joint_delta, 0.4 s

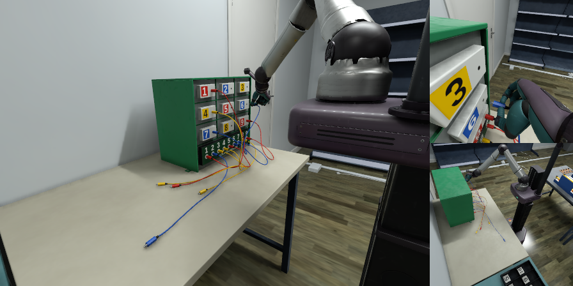R joints 58 53 27 90 66 -30 -24, 557 -442 257, 52 -6 -85, -5 -100 4, 2, tips 17 34 106, 19 56 108, 7 45 62, -10 43 56, -22 42 51. Torso joints 866. Base. Camera -9 576 418, 61 -73 -31, -77 -63 -3

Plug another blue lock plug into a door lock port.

R480512497469535496469498t501507496i501493496m500499501r500500500l500500500 B500500500
